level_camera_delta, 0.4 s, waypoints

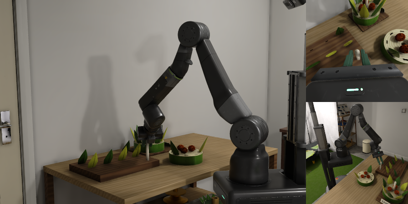R -32 425 1814, -15 69 70, 98 0 21, 24. Base. Camera 533, 0 13 99, 100 1 0

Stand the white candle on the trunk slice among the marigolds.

R499503504500500500476 B500500500
